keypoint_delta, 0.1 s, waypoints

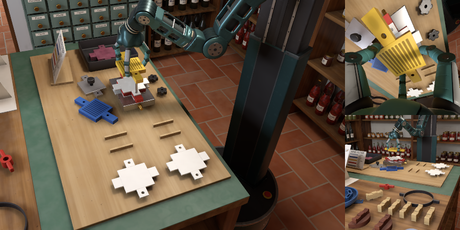R -116 700 1088, 0 100 0, 81 0 -59, 94, tips 0 -61 152, 43 25 152, -48 28 152. Base. Camera 856, 4 65 76, 100 -6 0

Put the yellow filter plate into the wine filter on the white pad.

R500512500512499491488499509t500518499i482489496m522484496 B500500500
